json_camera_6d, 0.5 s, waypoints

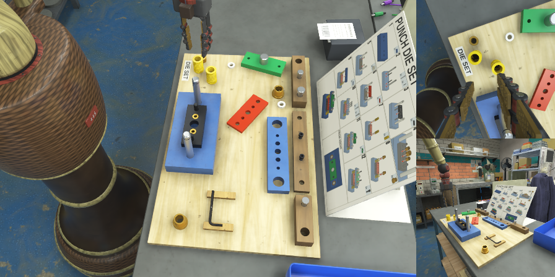R -32 -272 1072, 6 55 83, 93 28 -26, 41. Base. Camera 1774, -5 -54 -84
{"arm": {"position": [-0.032, -0.272, 1.072], "rotation": [0.373, -0.785, 0.495, 0.925, 0.278, -0.257], "gripper": 0.041}, "base": [0.000, 0.000, 0.000]}

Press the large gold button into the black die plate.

{"arm": {"position": [-0.023, -0.299, 1.187], "rotation": [0.275, -0.815, 0.510, 0.960, 0.200, -0.198], "gripper": 0.042}, "base": [0.000, 0.000, 0.000]}
